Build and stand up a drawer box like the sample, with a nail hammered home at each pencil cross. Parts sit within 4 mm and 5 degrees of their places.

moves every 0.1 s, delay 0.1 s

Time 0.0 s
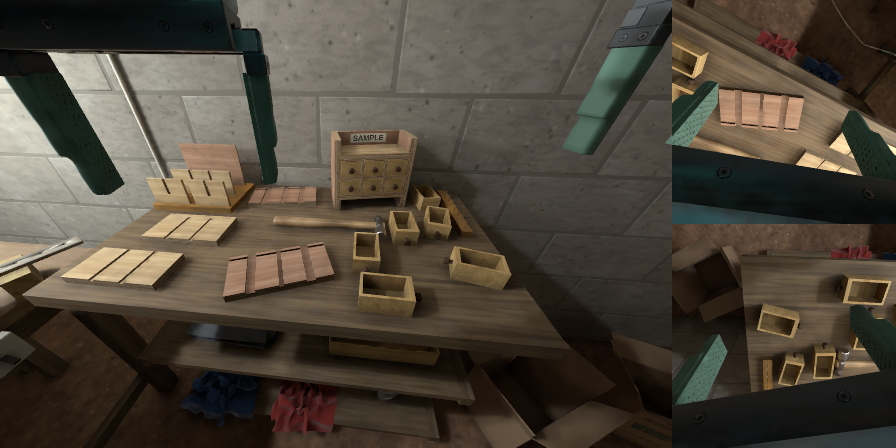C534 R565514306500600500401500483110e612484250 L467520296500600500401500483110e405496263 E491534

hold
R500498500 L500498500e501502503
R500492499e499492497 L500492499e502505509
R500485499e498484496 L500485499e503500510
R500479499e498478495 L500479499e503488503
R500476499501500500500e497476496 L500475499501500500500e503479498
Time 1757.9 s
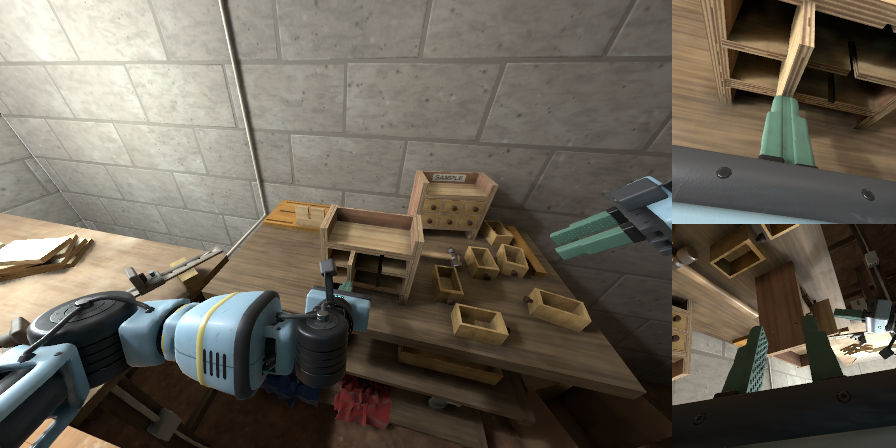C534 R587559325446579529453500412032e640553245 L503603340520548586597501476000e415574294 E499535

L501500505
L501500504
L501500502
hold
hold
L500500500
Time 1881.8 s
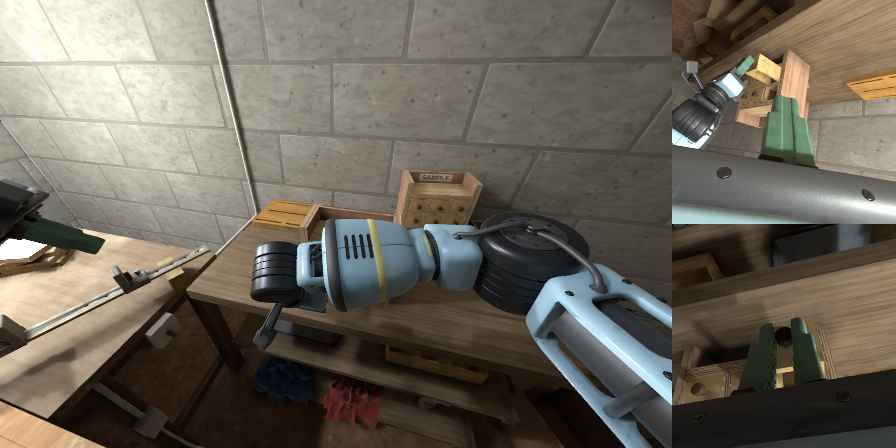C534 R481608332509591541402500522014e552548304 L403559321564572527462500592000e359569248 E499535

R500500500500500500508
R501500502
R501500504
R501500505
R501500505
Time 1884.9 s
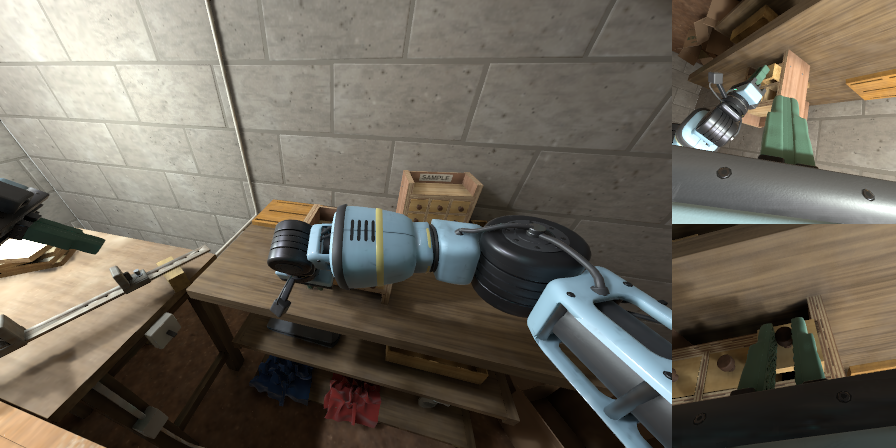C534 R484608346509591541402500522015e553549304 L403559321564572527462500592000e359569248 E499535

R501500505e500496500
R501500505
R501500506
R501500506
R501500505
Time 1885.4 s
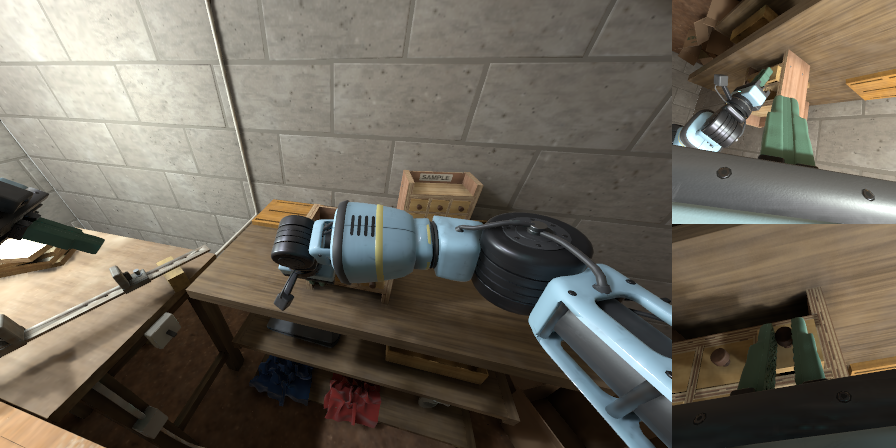C534 R485607349509591541402500522015e553548304 L403559321564572527462500592000e359569248 E499535

R501500505
R501500505
R501500505
R501500504
hold
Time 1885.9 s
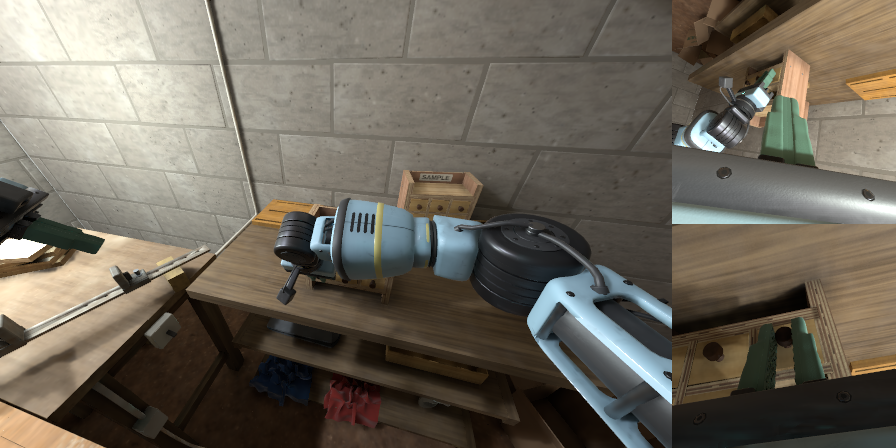C534 R485607351509591541402500522015e553549304 L403559321564572527462500592000e359569248 E499535

hold
R500500500500500500520
hold
hold
hold
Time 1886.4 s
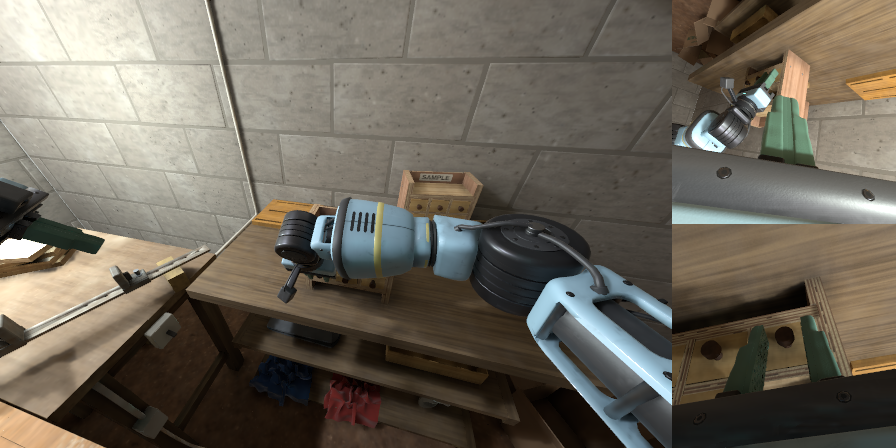C534 R485607352509591541402500522035e553549304 L403559321564572527462500592000e359569248 E499535

hold
hold
R499491496
R498480491
R497471487
R500468485
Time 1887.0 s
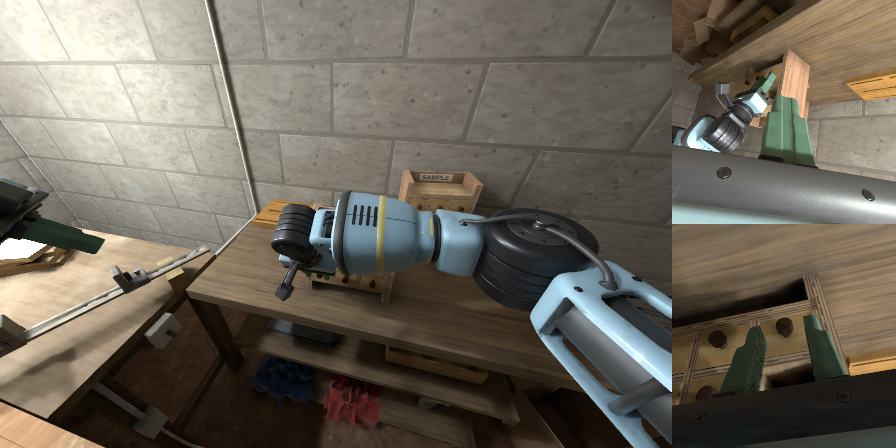C534 R485600348509591541402500522035e553545304 L403559321564572527462500592000e359569248 E499535

R516475483500500498500e517482500
R534487483500499497500e532486500
R546498485500499497500e543493498
R552504487499499496500e548497495
R553507488499498496500
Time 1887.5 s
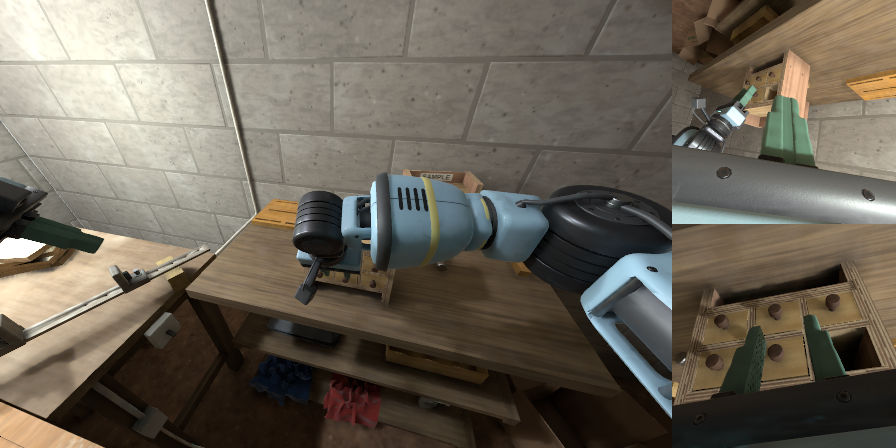C534 R502594340513590542402504520035e571539303 L403559321565572527462500592000e359569248 E499535

R553509487499498496500
R553507488499499496500
R553507488500499496500e544499484
R553508487500499496500e544499481
R552507487499499496500e544502478
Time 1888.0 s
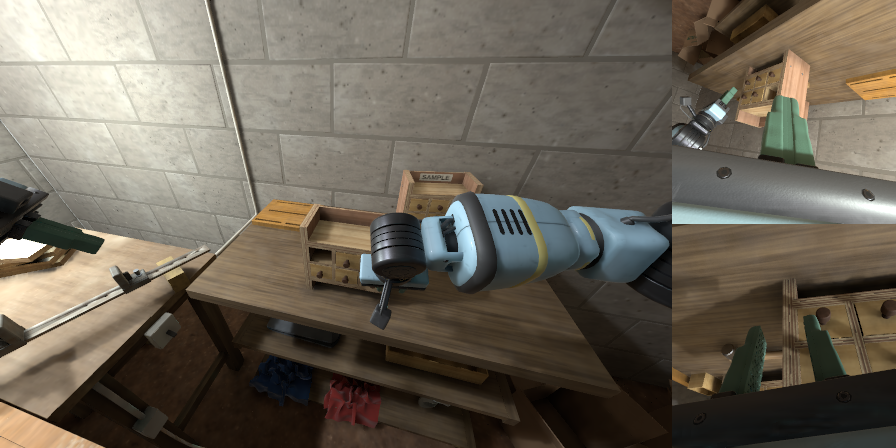C534 R531598333518589542402511517035e597539295 L403559321565572527462500592000e359569248 E499535

R553507488499499496500e542502475
R553506488500499496500e542500471
R552507489500499496500
R553506491500499496500
R553506498501499498500
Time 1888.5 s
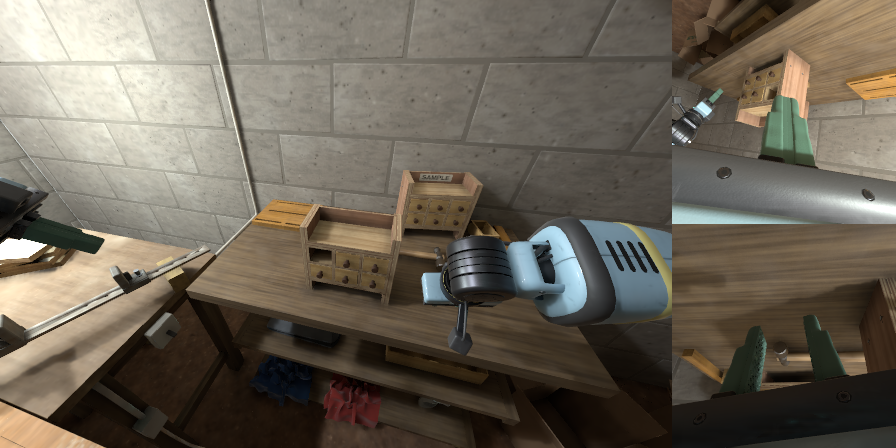C534 R560601328523587543403518515035e619542279 L403559321565572527462500592000e359569248 E499535

R553503507503500499500
R552502514505501500500e527504463
R550502519506501501500e524503464
R549500522507500502500e519504467
R549500522507501502500
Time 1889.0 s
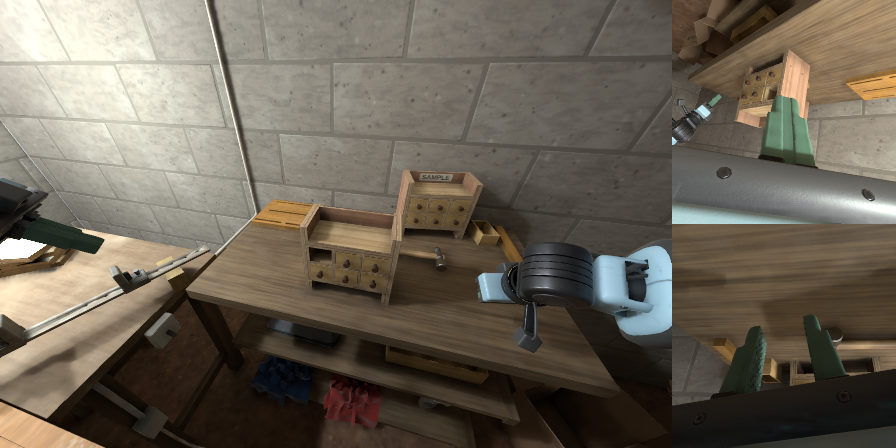C534 R588602335522584550403515517035e634544259 L403558321564572527462500592000e359569248 E499535

R550500521507501502500
R550500521506501502500
R550501521506501502500
R549500521507501502500
R550501521507501502500
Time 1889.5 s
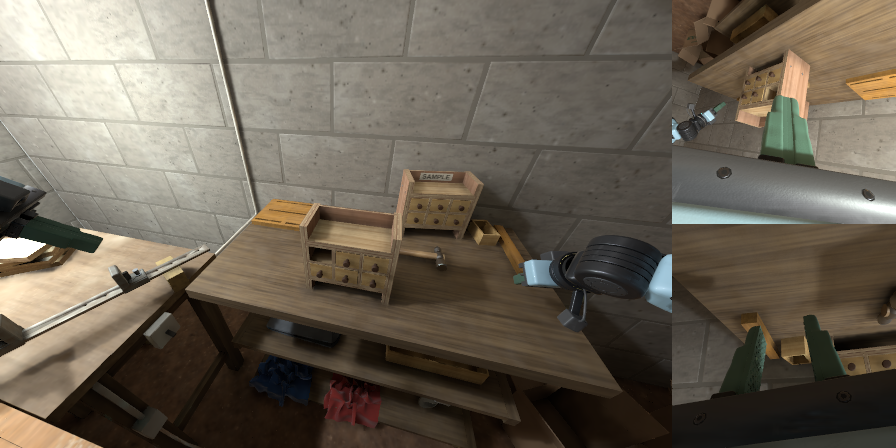C534 R615602347520578559402509520035e639547247 L403558320564572527462500592000e359569248 E499535

R550500521507501502500e502499494
R549500521507501502500
R548500521507501502500
R545501519506501501500
R540499517505501501500
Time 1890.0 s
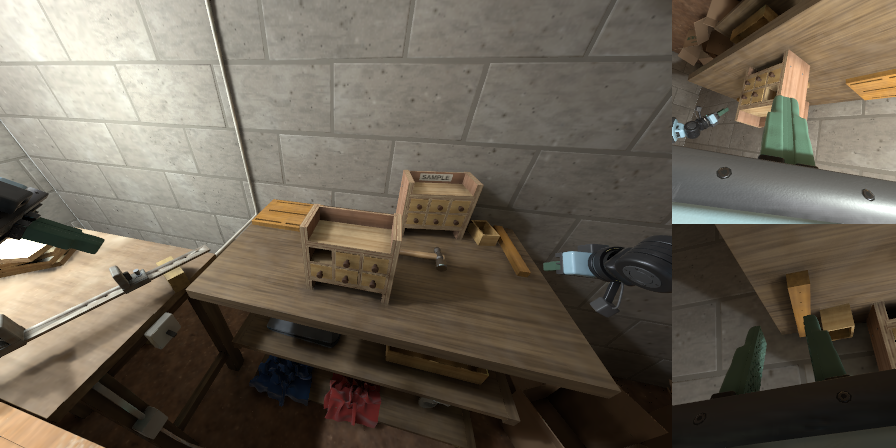C534 R641603358518571568403503523035e639548246 L403559321564572527462500592000e359569248 E499535

R533499514504501501500
R525500511504500501500
R514500506
hold
hold
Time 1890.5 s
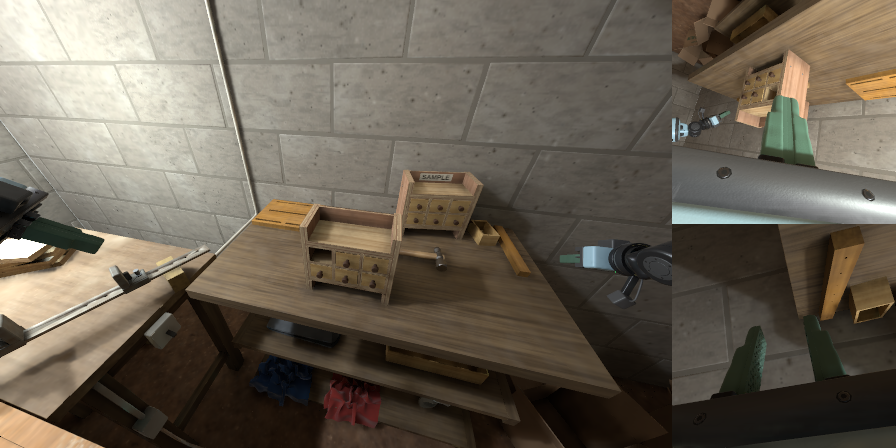C534 R652603363517568572403500523035e639549249 L403559321564572527462500592000e359569248 E499535

hold
R500500500 B500500501
B504497511
B510493528
B516489544
B519487552
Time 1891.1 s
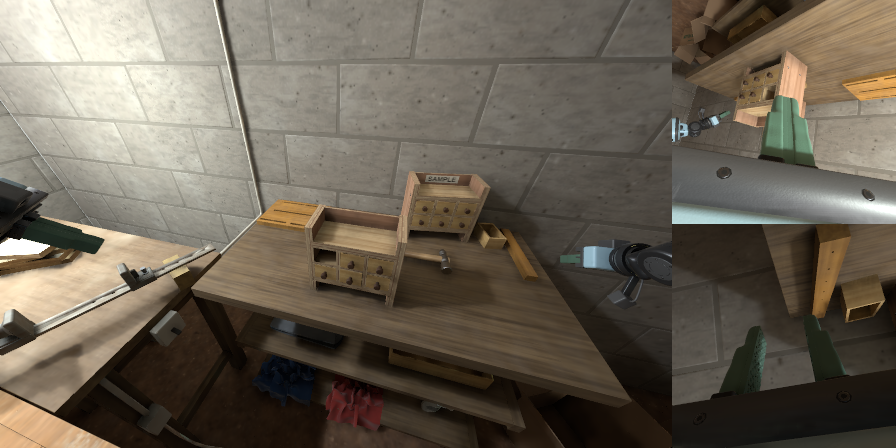C534 R652602363517567572403500523035e639549253 L403559321564572527461500592000e359569247 E499535

B518488548
B513492534
B505497515
hold
hold
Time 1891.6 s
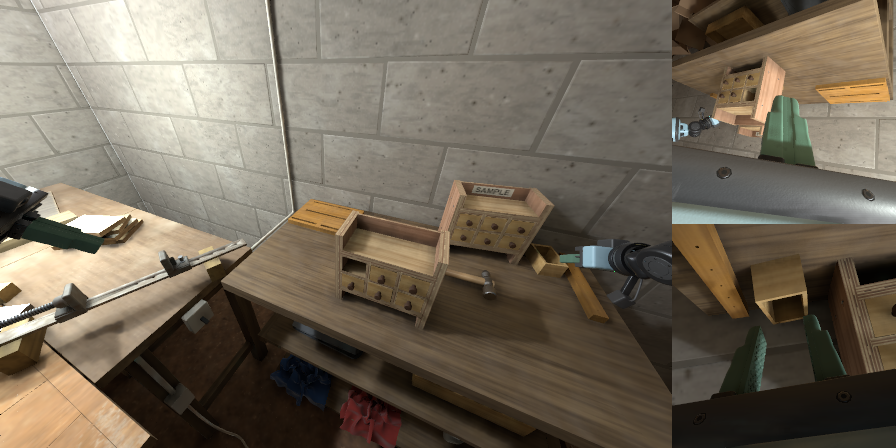C534 R652603363517568571403500523035e638549248 L403559321564572527462500592000e359569247 E499535

hold
hold
hold
hold
hold
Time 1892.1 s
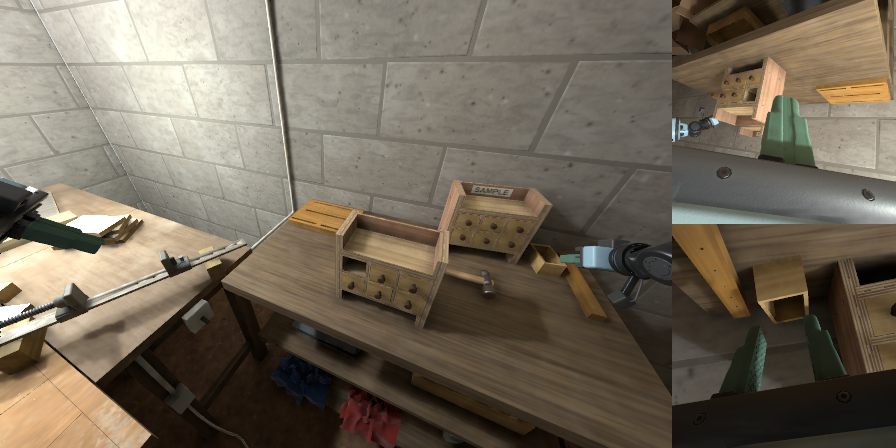C534 R652603363517568572403500523035e639549249 L403559321564572527462500592000e359569248 E499535

R501506505500500500540
R502512511500500500540
R502514513499500500540
R502511512500500500531
R502506507
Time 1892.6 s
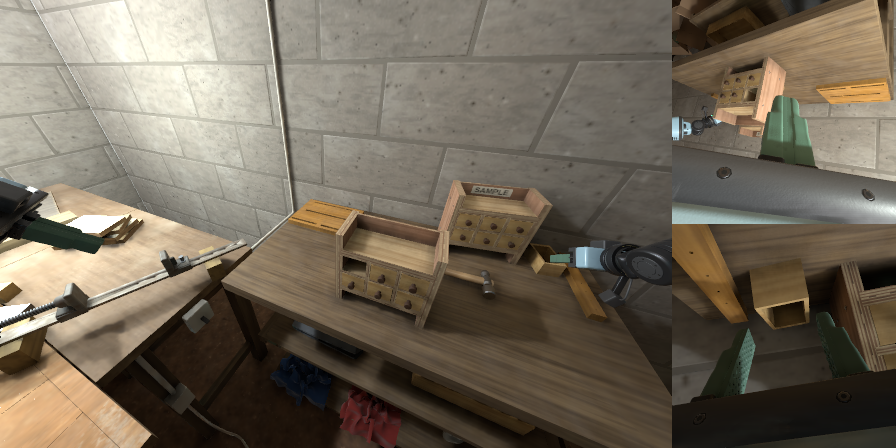C534 R653607367517568571403500523070e636550255 L403559321564572527462500592000e359569248 E499535

R501502502500500500500
hold
hold
R501505506500500500494
R503510512500501500500
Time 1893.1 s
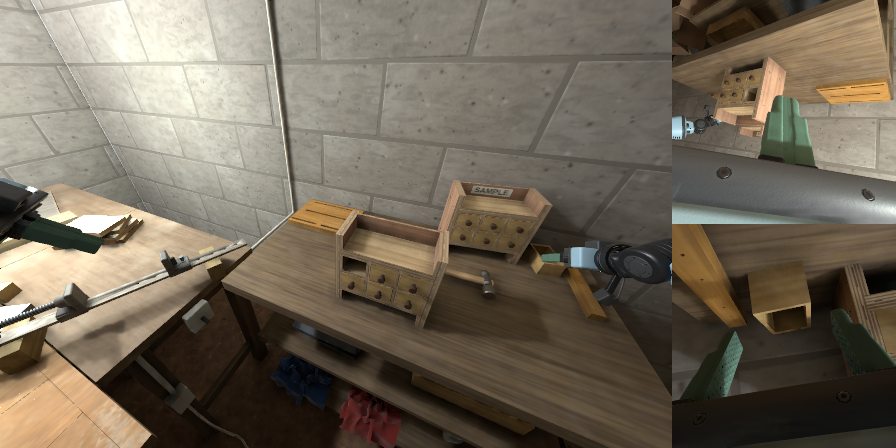C534 R653608369517568571403500523079e635551257 L403559321564572527462500592000e359569248 E499535

R504515517
R504517519
R505517518
R505515516
R504511513
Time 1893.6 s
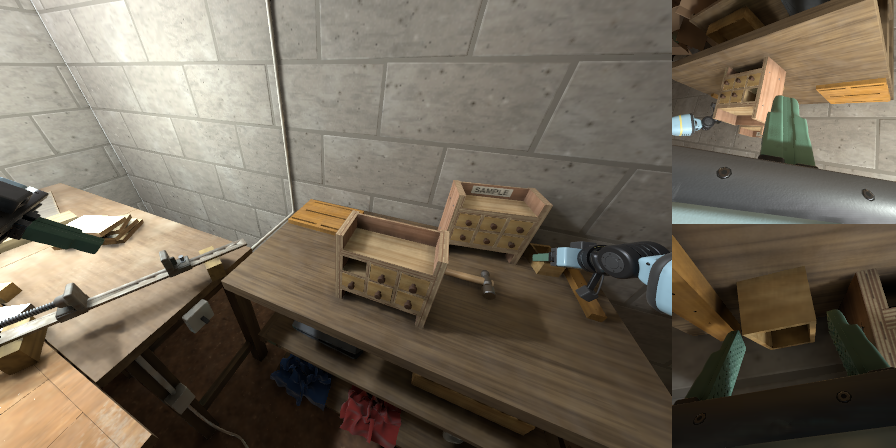C534 R655617378517568571403500524074e628557268 L403559321564572527462500592000e359569248 E499535

R502508509
R501505504
hold
hold
hold
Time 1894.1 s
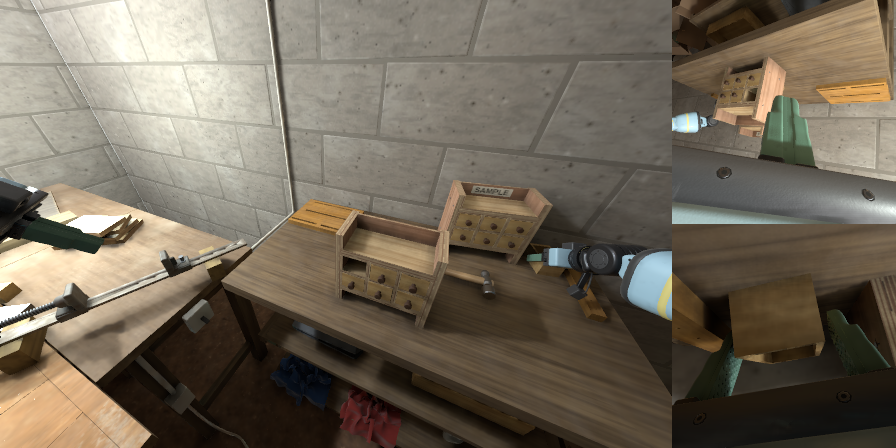C534 R656620381517568571403500524074e625559272 L403559321564572527462500592000e359569248 E499535

R500500500500500500460
R500500500500500500460
R500500500500500500460
R500500500500500500460
R500500500500500500490
R500500500500500500490
R500500500500500500490
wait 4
R500491500 L500500500500500500532
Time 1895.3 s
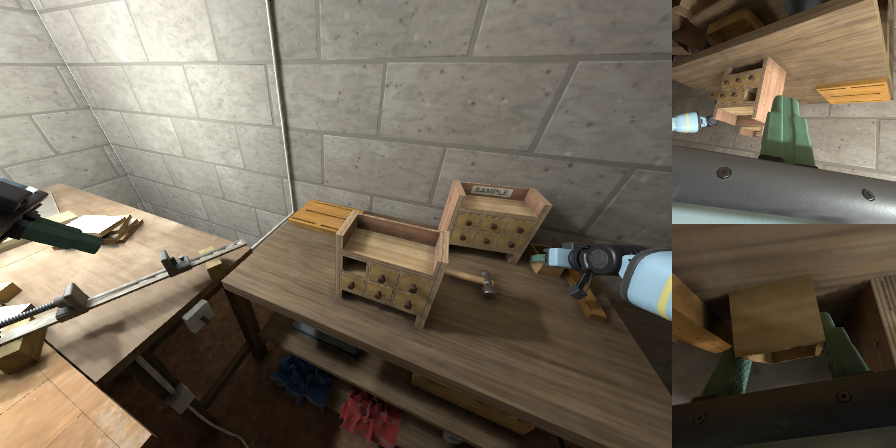C534 R656620381517568571403500524055e625559272 L403559321564572527462500592000e359569248 E499535

R499481497
R495473487
R491471476499498500500e523476469
R490476470497491500500e522482467
R491484469495485500500e517489467
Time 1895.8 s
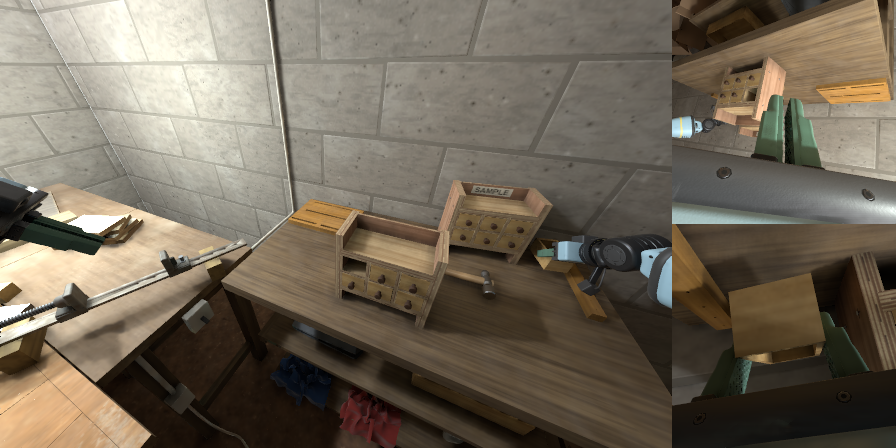C534 R653608374516569571402500521055e634550260 L403559321564572527462500592019e359569248 E499535

R493490471495483499500e514496472
R494491473495482499500e510497476 L502500500
R494493473494482498500 L510502499
R495490474494482498500 L520501497
R495495473494482499500 L533506496499501501500
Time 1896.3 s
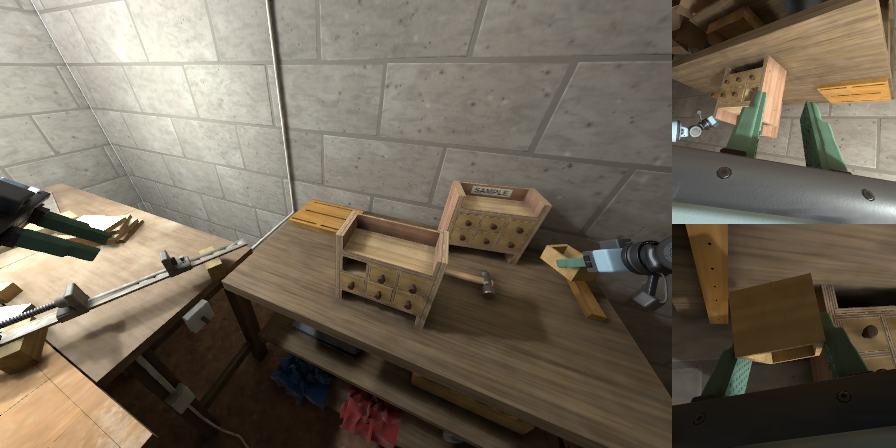C534 R650603359496575566401504489055e639549247 L406560321564572527461500592032e360570248 E499535

R495492474495482499500 L541504495
R494492474494482499500 L547505494500501501500
R491492475494482499500 L549506494500502501500
R485493477496482500500 L550506494
R478493479498482501500 L551506494499501501500
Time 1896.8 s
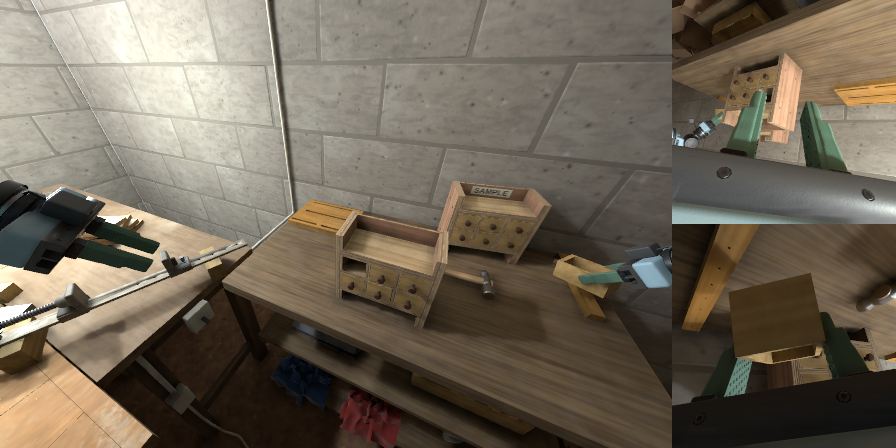C534 R646599345478582553410504456055e641548240 L429563318563573525464500593032e365574257 E499535

R470493482499482502500 L551506493499501501500
R465493484500481503500 L551506493500501501500
R462494486500481504500 L550506494500501501500
R461494486501482504500 L551506494499502501500
R461494486501482504500 L551506494
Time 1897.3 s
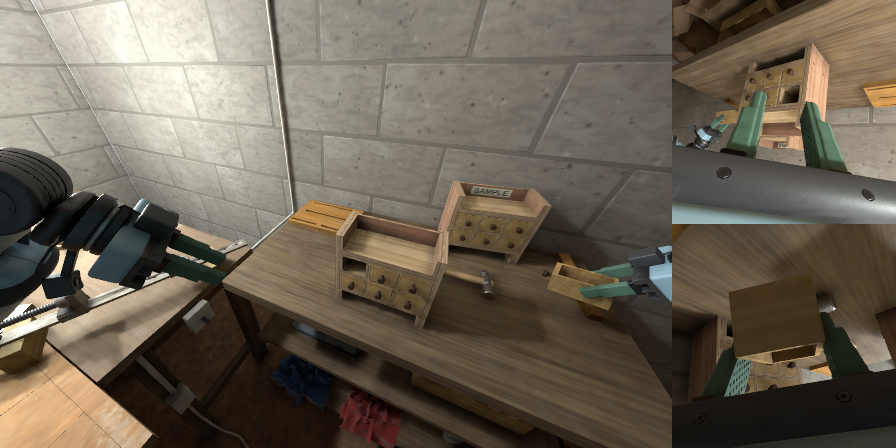C534 R628596336457581541431500428055e642548236 L457566315562575523465500594032e378577272 E499535

R462494486501482504500 L550506493500501501500
R461494486501482504500 L550506493500501501500
R461494486500482503500 L550506494
R461494486500481503500 L550506494500501500500
R461493486501481504500 L550505494500502501500
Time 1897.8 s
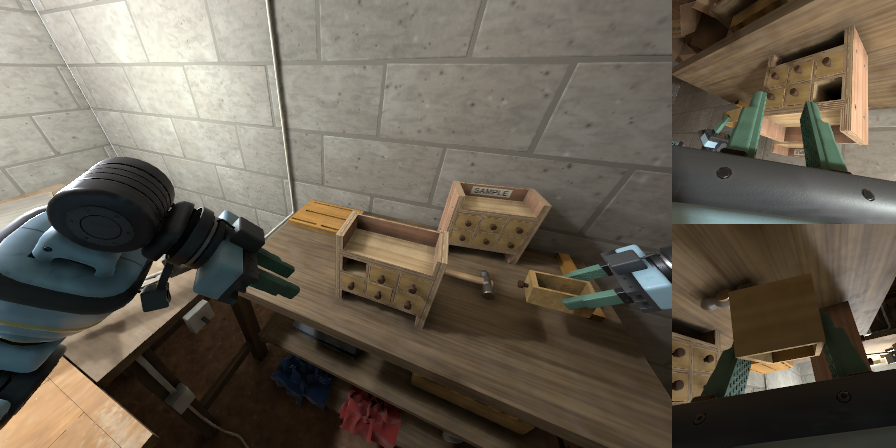C534 R607593328441577525459498409055e642548237 L485569311561576521467500594032e397577286 E499535

R461494486501482504500 L551506494
R462494486501482504500 L551506493499501501500
R461493486501482504500e498497513 L550506493499501501500
R461493486500482504500e497496514 L550505494500501501500
R461493487501482503500 L550505494500501501500
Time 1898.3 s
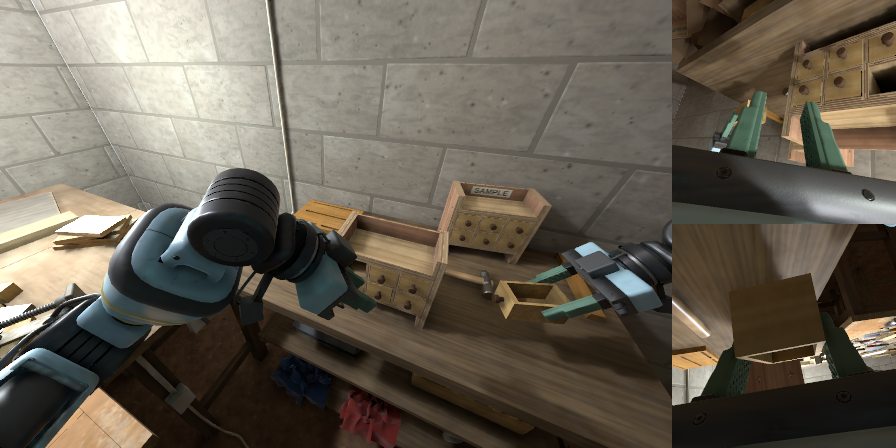C534 R586589320431572504492498400055e640547243 L512573308560578519470500595032e421575295 E499535

R462494486501482503500 L549506494
R466494487500484503500 L544505494500501500500
R470495489500486503500 L538504495500501500500
R476496492500489503500 L530503496500501500500
R482497494501492502500 L522503497500501500500
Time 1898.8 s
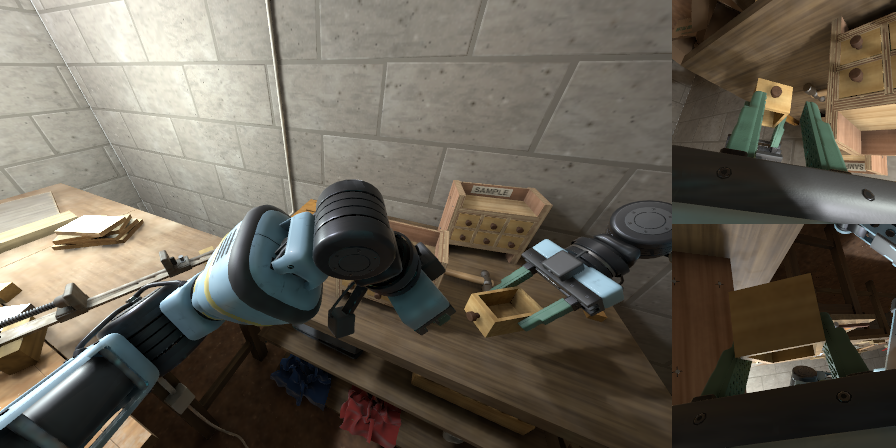C534 R568586313429569483522499403055e637547252 L536575305559579518471500596032e440572297 E499535

R490498497501495501500 L512501499
hold
R500500500 L500500500500500500500
hold
L500502500
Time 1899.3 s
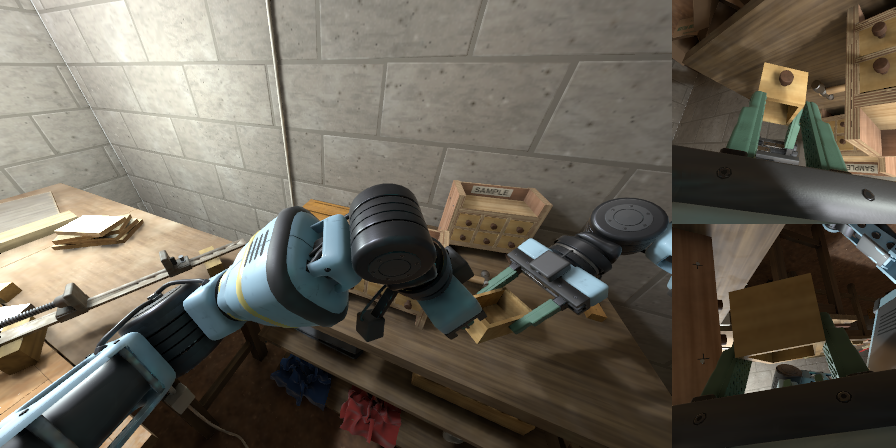C534 R564585311430568480528500404055e637547253 L541575305559579517472500596032e443572297 E499535

L504510502
L509519504499501501500
L513524505
L516525505
L514521504
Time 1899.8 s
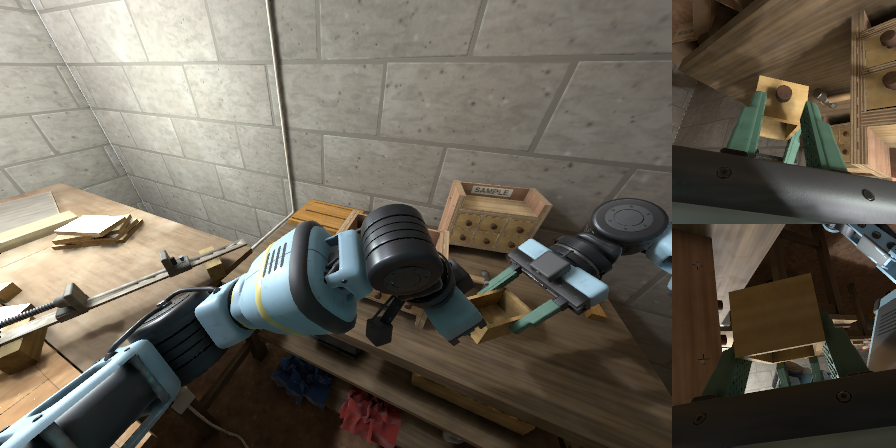C534 R564585311430568480528500404055e637547253 L546585306558580516473501596032e446576295 E499535

L510514503
L505507501
hold
hold
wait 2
L500500501500500500468
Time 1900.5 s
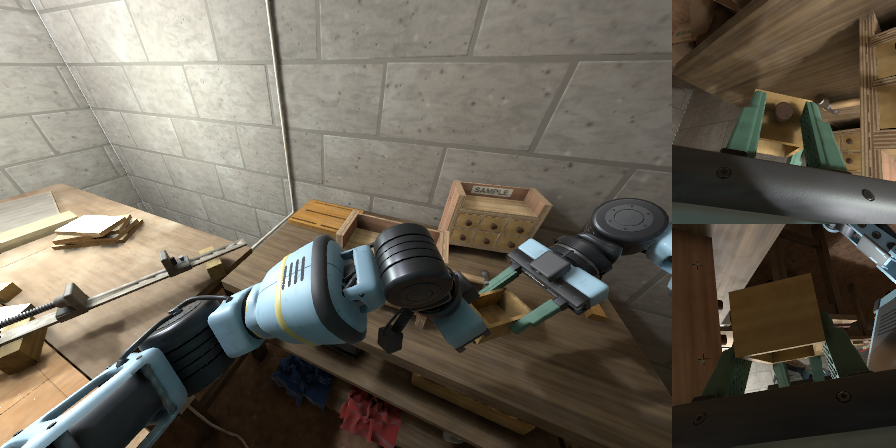C534 R564585311430568480528500404055e637547253 L549589307558579516473500596032e447578294 E499535

hold
hold
hold
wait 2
R500500500499500500525
hold
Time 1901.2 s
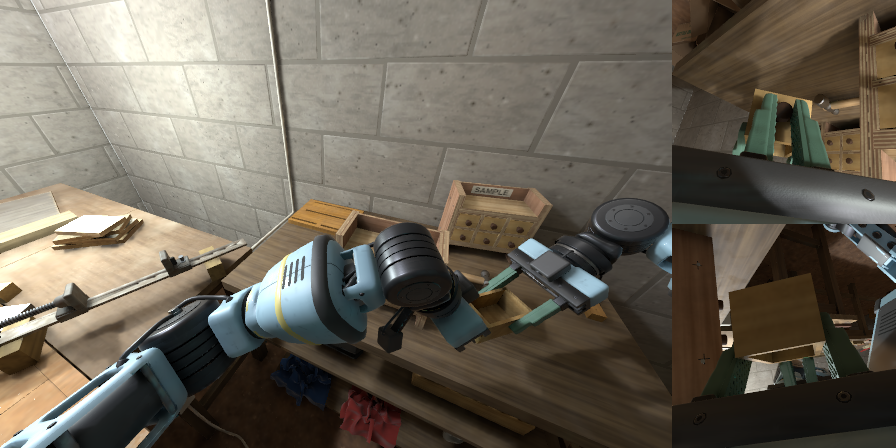C534 R564585312429568480528500404055e637547253 L549589307559579516473501596014e447578294 E499535

R500500500500500500500
hold
hold
hold
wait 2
R506495501
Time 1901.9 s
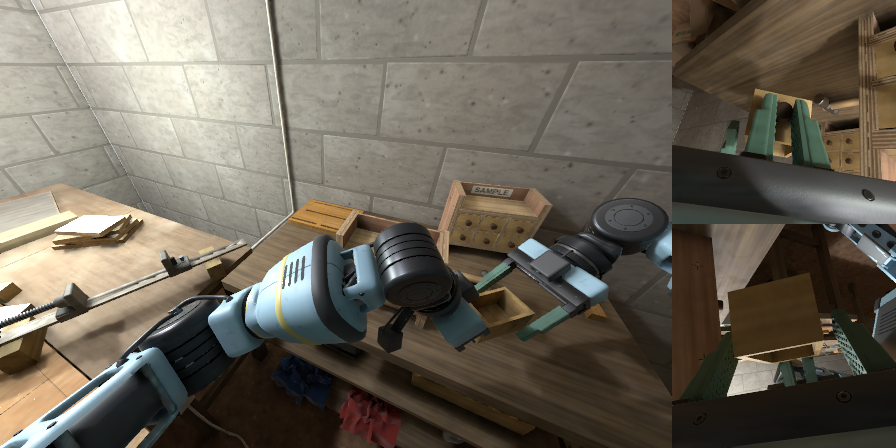C534 R564585312429568480528500404080e637547253 L549589307558580516473500596014e447578294 E499535

R512488503
R517483505
R519481505e501492498
R523478502500502499500
R525475497500506498500 L498500499
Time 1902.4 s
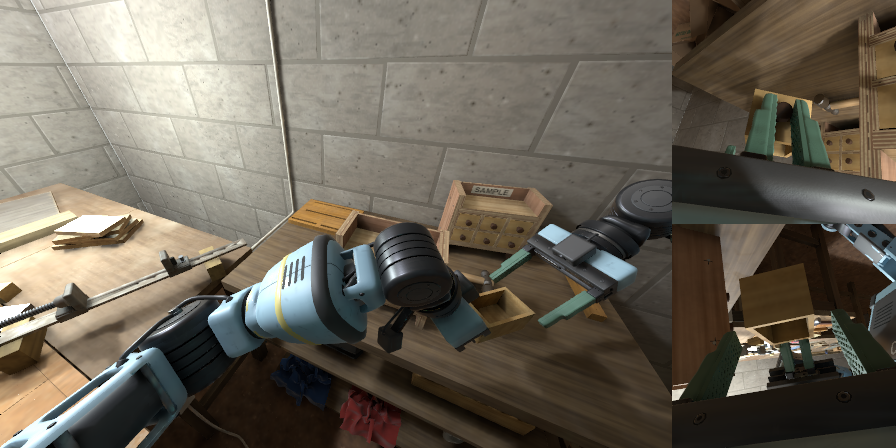C534 R574576313430568481527500404080e638544251 L549589307558580516473501596014e447578294 E499535

R519480488499511497500 L491500496500497500500
R510488481499515495500 L483501493500493500500
R507493484500516495500 L474502490500489500500
R509495490500517495500 L466503488500486500500
R511496496499517496500 L462503486500484500500
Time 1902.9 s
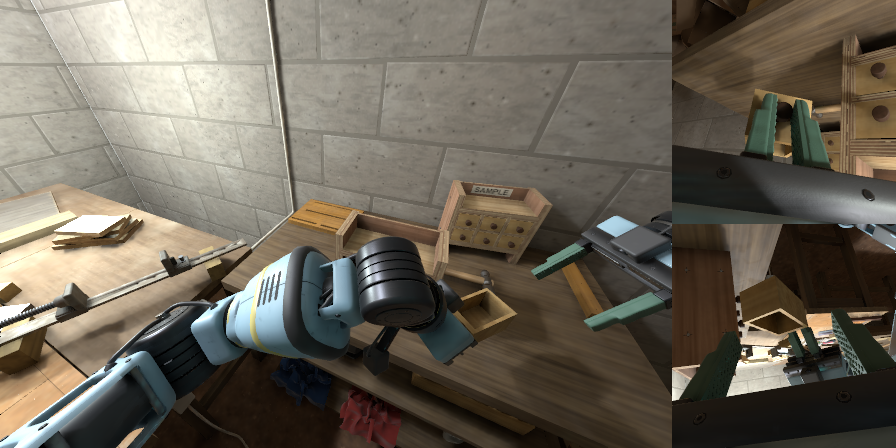C534 R581569307433574499500498400080e642545236 L538589303555579525459500591014e440581293 E499535

R511495501499517496500 L460504486500483500500
R511491511500516495500 L460504488500483500500
R511488521500516494500 L460504492500482500500
R509486530499514495500 L460505501500482500500
R507486533499512495500 L460506509500482500500
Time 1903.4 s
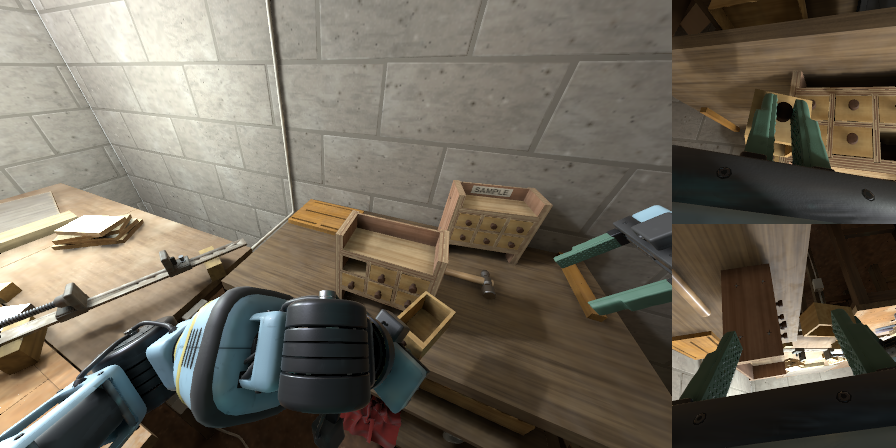C534 R587564314442579517470499405080e642544235 L516591298545579542431500573014e427587291 E499535

R506487530499510496500 L461506516500483500500
R505489523499508497500 L462506520500483500500e469494497
R503494513500504498500 L463506521500483500500e467486500
L466505520500484500500e472491497
R500500500 L474504520500487500500
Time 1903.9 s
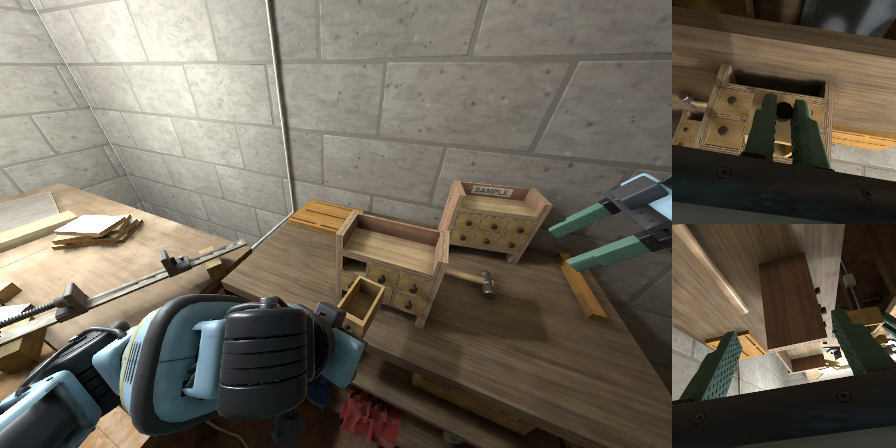C534 R589560324448582522459499409080e640541243 L496595308530579554412500548014e412585288 E499535

R500500500 L482503520500490500500
L493502518
L502501515500498500500
L504500509
hold
